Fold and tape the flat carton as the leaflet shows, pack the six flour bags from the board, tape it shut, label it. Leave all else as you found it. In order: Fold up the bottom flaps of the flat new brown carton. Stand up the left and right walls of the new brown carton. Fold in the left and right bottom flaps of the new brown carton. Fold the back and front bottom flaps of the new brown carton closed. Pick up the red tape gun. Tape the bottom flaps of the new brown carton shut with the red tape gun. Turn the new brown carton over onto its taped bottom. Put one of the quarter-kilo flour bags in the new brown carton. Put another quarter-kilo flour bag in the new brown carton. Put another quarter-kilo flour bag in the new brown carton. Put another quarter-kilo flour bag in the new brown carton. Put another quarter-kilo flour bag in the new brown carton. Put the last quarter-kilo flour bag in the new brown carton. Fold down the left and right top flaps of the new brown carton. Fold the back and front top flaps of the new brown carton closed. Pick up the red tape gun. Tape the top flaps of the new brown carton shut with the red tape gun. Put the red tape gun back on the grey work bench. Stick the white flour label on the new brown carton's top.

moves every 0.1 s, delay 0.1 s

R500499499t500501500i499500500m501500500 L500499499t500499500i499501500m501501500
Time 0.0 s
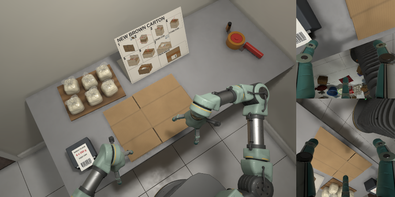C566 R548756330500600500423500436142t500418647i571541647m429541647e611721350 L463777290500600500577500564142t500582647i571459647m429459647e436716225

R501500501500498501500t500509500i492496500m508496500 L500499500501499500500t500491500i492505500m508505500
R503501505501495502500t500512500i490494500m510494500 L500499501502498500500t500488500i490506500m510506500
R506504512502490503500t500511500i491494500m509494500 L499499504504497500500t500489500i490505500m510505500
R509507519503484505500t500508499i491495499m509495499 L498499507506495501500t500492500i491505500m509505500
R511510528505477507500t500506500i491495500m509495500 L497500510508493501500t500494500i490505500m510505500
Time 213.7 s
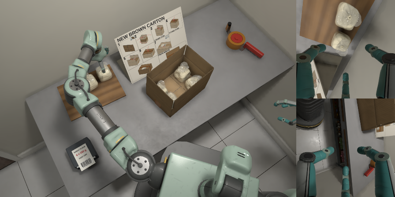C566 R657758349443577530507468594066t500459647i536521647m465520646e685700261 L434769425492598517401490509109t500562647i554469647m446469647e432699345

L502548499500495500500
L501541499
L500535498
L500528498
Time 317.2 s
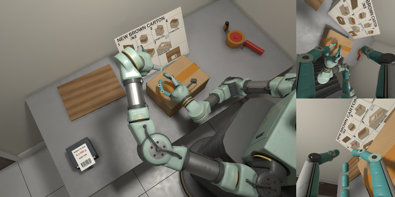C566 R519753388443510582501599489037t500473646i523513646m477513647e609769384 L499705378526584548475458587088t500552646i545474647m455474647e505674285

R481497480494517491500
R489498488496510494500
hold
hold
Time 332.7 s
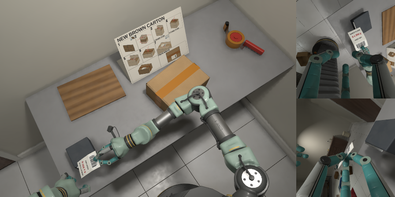C566 R444759293414526455527596504000t500492647i506504646m494504646e555722347 L434729262507598521445486583037t500527646i523487646m477487647e444675180

R515489509508463500500 L511522494490494502500
R516488508503463502500 L511522494490494503500
R516488507497464504500 L512522493491494503500
R515488506492468505500 L511521493491495503500
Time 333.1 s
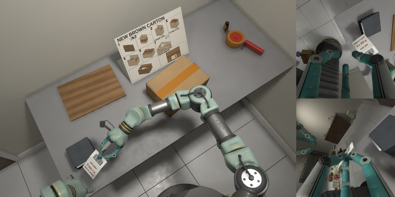C566 R448757296437533430522594525000t500492647i506504646m494504646e554722347 L437736260504599511441493580037t500527646i523487646m477487647e444675183

R513489504489473506500 L510518494492495502500
R510490503489479505500 L507514495494496502500
R508492501490485504500 L505510496496497501500
L504505497
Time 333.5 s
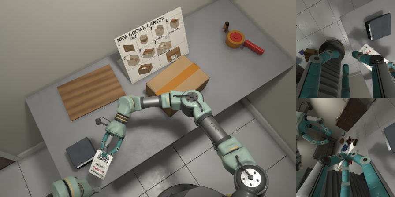C566 R453754297460524411509597521000t500492647i506504646m494504646e545725342 L439742258500600502436499577037t500527646i523487646m477487647e445676186

hold
hold
hold
hold
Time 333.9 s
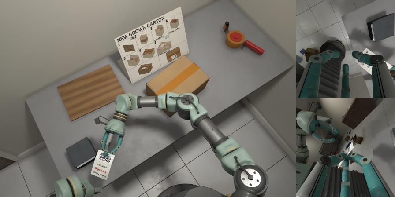C566 R454753298467518407506598517000t500492647i506504646m494504646e542726340 L440744258500600500435500576037t500527646i523487646m477487647e445677187

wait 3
R501498497
hold
hold
R501499498
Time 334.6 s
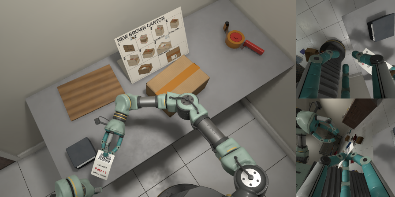C566 R454753297467518407506598516000t500492647i506504646m494504646e542726340 L440744258500600500435500576037t500527646i523487646m477487647e445677187

hold
hold
B500498498
B501491491
B501481482
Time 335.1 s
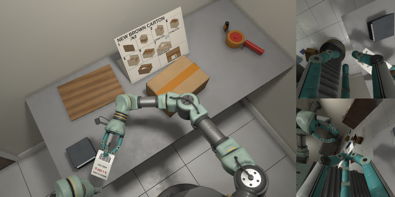C566 R454753298467518407506598517000t500492647i506504646m494504646e542726340 L440744258500600500436500577037t500527646i523487646m477487647e445677187

B501470472
R504499505499500501500 B501460463
L505498505499500501500 B502452455
B502445449
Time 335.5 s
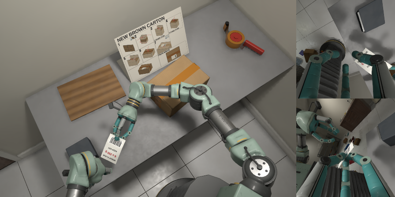C566 R468753319459518411508598516000t500492647i506504646m494504646e557726352 L451744281500600501443500582037t500527646i523487646m477487647e449677207

L502499499 B501440444
B500437440
B500435438
B501435438
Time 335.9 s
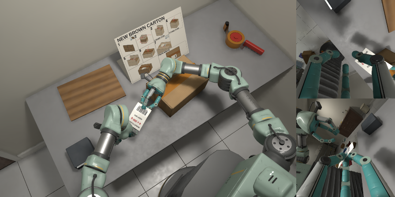C566 R500753356445517419510599514000t500492647i506504646m494504646e591726372 L476744321500600500457500590037t500527646i523487646m477487647e461676246

B501437440
B501440443
B501445448
B501452455
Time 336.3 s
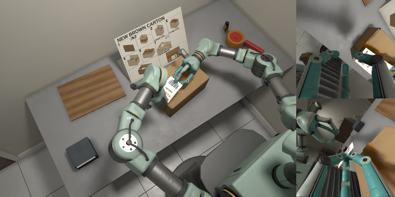C566 R539753388431517429512599512000t500492647i506504646m494504646e632726389 L510744358500600500473500596037t500527646i523487646m477487647e482676286

B501461463
B501470472
B501480481
B501490491
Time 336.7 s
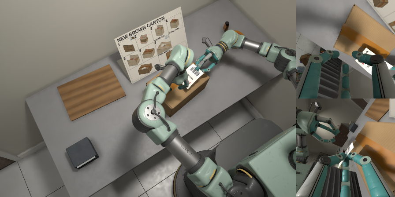C566 R564753403425517436513599511000t500492647i506504646m494504646e659726395 L532744376499600500482500598037t500527646i523487646m477487647e498676310

hold
hold
hold
hold
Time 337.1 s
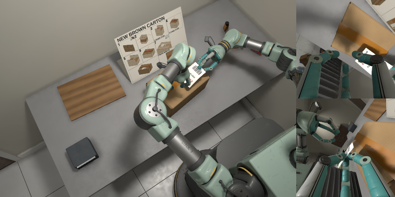C566 R565753404424517437513598511000t500492647i506504646m494504646e663726396 L532744377500600500483500599037t500527646i523487646m477487647e501677313

hold
hold
hold
hold
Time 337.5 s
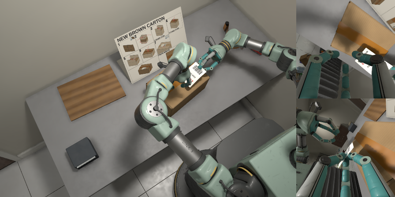C566 R566753404424517437513599511000t500492647i506504646m494504646e663726396 L533744377500600500483500599037t500527646i523487646m477487647e501677314

hold
R497498496 L497499496
R496498496 L495499495
R493498495 L493498494500499500500
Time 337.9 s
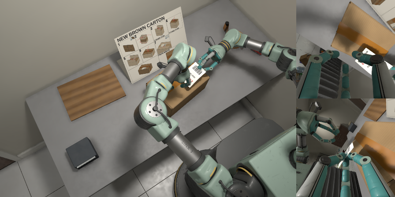C566 R565753404424517437513599511000t500492647i506504646m494504646e663726396 L533744377500600500483500599037t500527646i523487646m477487647e501677314

R492498494500499500500 L491498493
R491498493 L490498493
R492498494 L491499493
R494498495 L493499494
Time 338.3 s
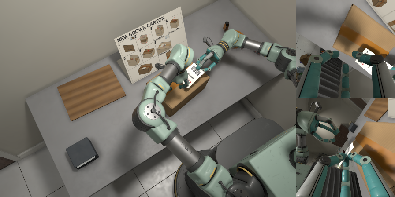C566 R563753403425517436513599511000t500492647i506504646m494504646e661727396 L530744375500600500482500598037t500527646i523487646m477487647e500676312

hold
hold
hold
hold
hold
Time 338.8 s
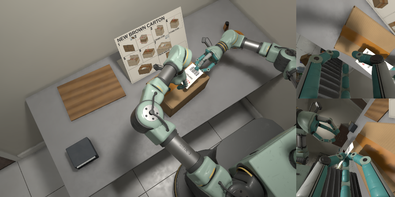C566 R561753402425517436513599511000t500492647i506504646m494504646e660727396 L529744374500600500482500598037t500527646i523487646m477487647e499676311

R500501497 L502501500
R499503496501500499500 L504505502
R498508495 L508510504
R496512494501499499500 L511515507500499500500
R495517493501499499500 L515521510
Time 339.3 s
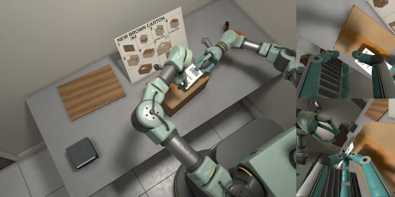C566 R561754402425518436514598511000t500492647i506504646m494504646e660727396 L530745375500600500482500598037t500527646i523487646m477487647e499677312

R494521492501499499500 L518525512
R494523491 L520529513
R494523491502499498500 L521529513
R495522491 L519529512501499500500
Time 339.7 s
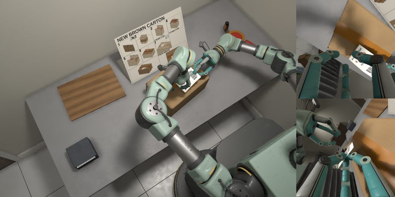C566 R559760400426519436514598512000t500492647i506504646m494504646e657730395 L535752379500600500481500598037t500527646i523487646m477487647e502682317

R495520493502500498500 L516528511
R497518495502500498500 L513526509
R499515496503500497500 L510525506
R500513497 L508523504
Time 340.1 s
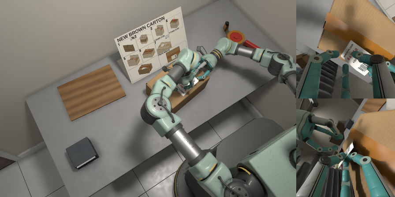C566 R558767398426521436516598514000t500492647i506504646m494504646e654733394 L540761383500600500481500598037t500527646i523487646m477487647e507688322

R501510498502500497500 L506522503
R500507498502500498500 L504520502
R500504499 L503519501
R500502499 L501516500
